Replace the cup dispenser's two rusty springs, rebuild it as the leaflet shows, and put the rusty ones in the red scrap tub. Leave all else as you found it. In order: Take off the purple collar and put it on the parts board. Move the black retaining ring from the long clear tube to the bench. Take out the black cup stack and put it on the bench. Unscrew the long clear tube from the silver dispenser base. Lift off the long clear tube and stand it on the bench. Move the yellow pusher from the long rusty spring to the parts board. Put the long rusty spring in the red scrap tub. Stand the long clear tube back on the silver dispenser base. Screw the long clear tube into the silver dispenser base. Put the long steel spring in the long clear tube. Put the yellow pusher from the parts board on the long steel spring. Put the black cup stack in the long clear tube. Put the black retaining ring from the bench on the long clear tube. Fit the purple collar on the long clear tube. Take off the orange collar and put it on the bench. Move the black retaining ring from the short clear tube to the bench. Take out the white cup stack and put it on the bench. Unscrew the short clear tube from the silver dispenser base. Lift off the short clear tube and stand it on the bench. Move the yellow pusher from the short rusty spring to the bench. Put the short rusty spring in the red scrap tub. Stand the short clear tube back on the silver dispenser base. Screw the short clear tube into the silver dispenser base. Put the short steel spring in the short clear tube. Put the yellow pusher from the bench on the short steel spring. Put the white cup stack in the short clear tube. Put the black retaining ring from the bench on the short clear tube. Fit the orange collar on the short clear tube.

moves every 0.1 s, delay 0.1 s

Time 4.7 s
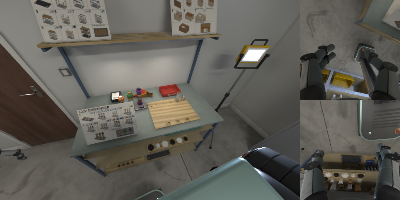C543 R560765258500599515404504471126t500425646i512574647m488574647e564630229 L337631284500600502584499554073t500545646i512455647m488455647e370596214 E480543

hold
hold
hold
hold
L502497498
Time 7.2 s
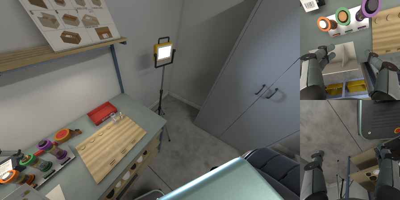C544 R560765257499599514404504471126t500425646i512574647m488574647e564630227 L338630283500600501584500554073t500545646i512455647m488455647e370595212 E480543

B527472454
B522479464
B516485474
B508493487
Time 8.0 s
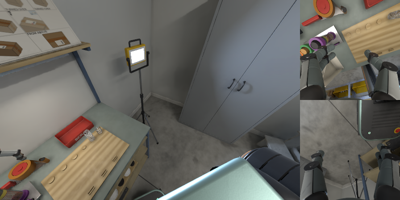C544 R560765257499599515404504471126t500425646i512574647m488574647e564630228 L338630283500600501584500554073t500545646i512455647m488455647e369595213 E480543

hold
hold
hold
hold
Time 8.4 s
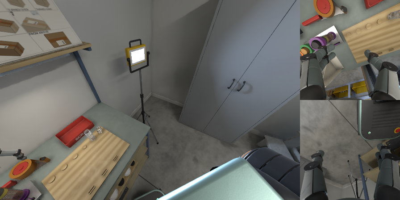C544 R560765257499599515404504471126t500425646i512574647m488574647e564630229 L338630283500600501584500554073t500545646i512455647m488455647e370596214 E480543

hold
hold
E502500
E517500
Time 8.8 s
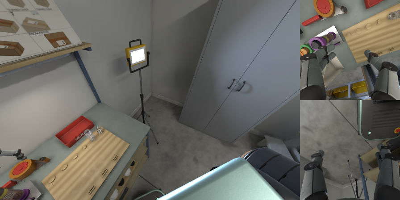C544 R560765258499599515404504471126t500425646i512574647m488574647e564630229 L338631283500600501584499554073t500545646i512455647m488455647e370596214 E480543

E545500
E580500
E611500
E631500
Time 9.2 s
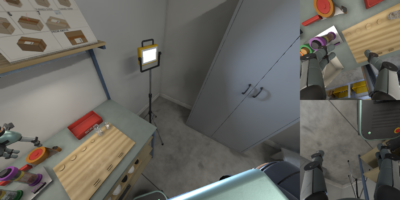C544 R564765247502599514401504485126t500425646i512574647m488574647e563630218 L348630306500600501591500541073t500545646i512455647m488455647e369596233 E489543

E637500
E630500
E607500
E573500
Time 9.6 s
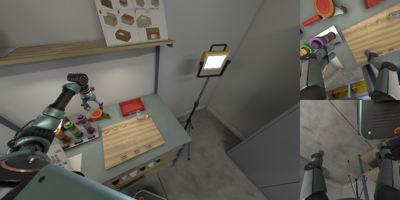C544 R563765209509599511408504540126t500425646i512574647m488574647e548630184 L411630373501600501599499487073t500545646i512455647m488455647e390596300 E520543

hold
hold
hold
hold
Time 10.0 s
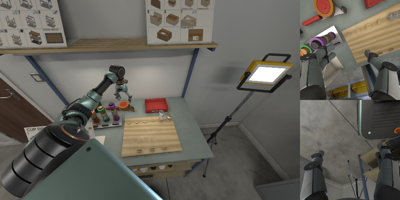C544 R556765193512599509421504561126t500425646i512574647m488574647e535630173 L450630390501600501593499463073t500545646i512455647m488455647e411596324 E535543

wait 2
L499499499
L494500500
L486502502500501500500
L475504504500505500500
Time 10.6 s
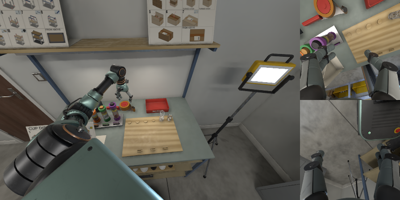C544 R556765193512599509421504562126t500425646i512574647m488574647e535630173 L449631390501600501593499462073t500545646i512455647m488455647e411595324 E535543

L466506506500508500500
L457507509500512501500
L453508510500514501500
L456508509500511500500
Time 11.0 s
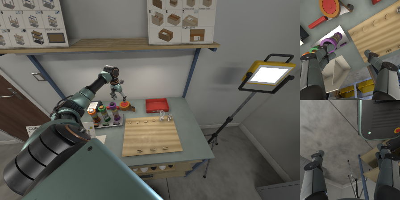C544 R556765193512599509421504562126t500425646i512574647m488574647e535630173 L436634394500600500588500452073t500545646i512455647m488455647e403589322 E535543

L464506507500507500500
L474504505
L484502503
L492500501
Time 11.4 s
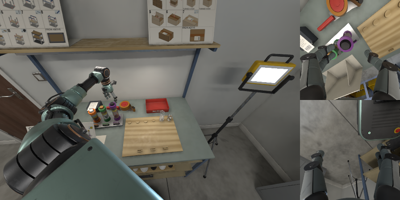C544 R556765193512599509421504562126t500425646i512574647m488574647e535630173 L420637397501600500581499442073t500545646i512455647m488455647e399583321 E535543

L498499500501501501500
hold
L501499498500500500500
hold
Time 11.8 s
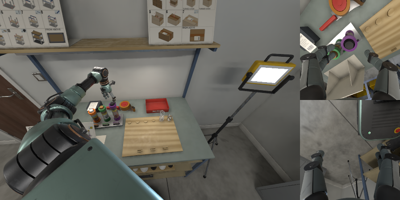C544 R556765193512599509421504562126t500425646i512574647m488574647e535630173 L418637398500600500581500441073t500545646i512455647m488455647e398583321 E535543

L500500498
L500507499
L500516500
L500527500
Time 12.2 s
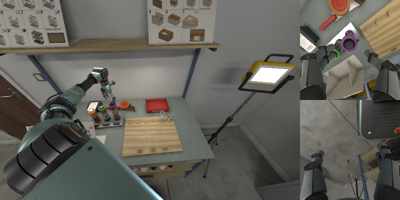C544 R556765193512599509421504562126t500425646i512574647m488574647e535630173 L418639398500600500581500441073t500545646i512455647m488455647e399583321 E535543

L499533499
L500529499
L500521499
L501509499
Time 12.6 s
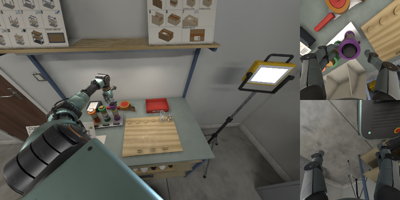C544 R556765193512599509421504562126t500425646i512574647m488574647e535630173 L418652398500600499581499441073t500545646i512455647m488455647e403590320 E535543

hold
hold
hold
hold
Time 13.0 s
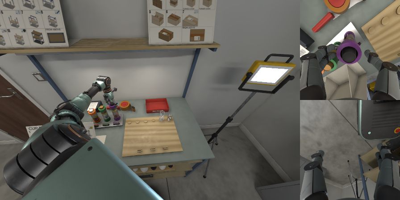C544 R556765193512599509421504562126t500425646i512574647m488574647e535630173 L418654398500600500581500441073t500545646i512455647m488455647e404592320 E535543

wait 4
Lt500496500i500504500m500504500
Lt500488500i500512500m500512500
Lt500488500i500512500m500512500
Lt500488500i500512500m500512500
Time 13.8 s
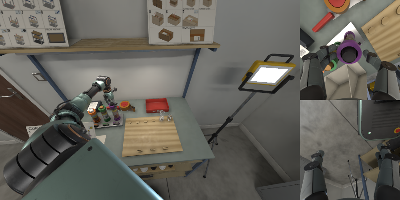C544 R556765193512599509421504562126t500425646i512574647m488574647e535630173 L418654398500600500581500441059t500538646i512462647m488462647e404592320 E535543

Lt500499500i500501500m500501500
Lt500489497i500507498m500508498
Lt500479493i500515496m500516496
Lt500473491i500520495m500521495
Lt500475492
Lt500473492i500522495m500523495
hold
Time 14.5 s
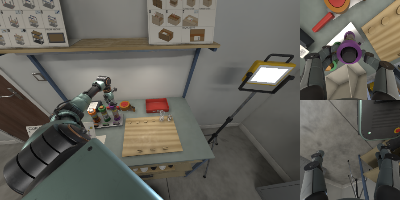C544 R556765193512599509421504562126t500425646i512574647m488574647e535630173 L418654398500600500581500442050t500533645i512466646m488465646e404592320 E535543

hold
L500496499
L500495499
L500493499
L501490499
L501486498
L501482498
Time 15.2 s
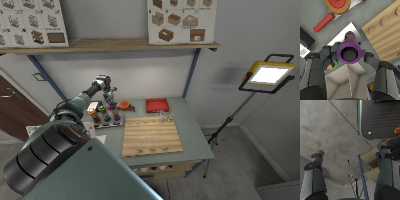C544 R556765192512599509421504562126t500425646i512574647m488574647e535630173 L418652399500600500581500441050t500534645i512466646m488466646e403591320 E535543

L502475498
L505471496
L516478490
L527489484
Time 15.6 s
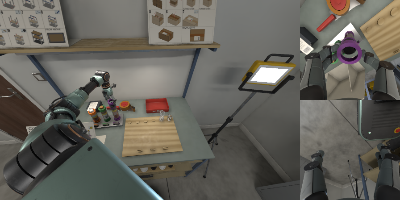C544 R556765193512599509421504562126t500425646i512574647m488574647e535630173 L419643398500600500581500442050t500534645i512466646m488466646e400586321 E535543

L537503478
L543515476
L545525475
L542530476
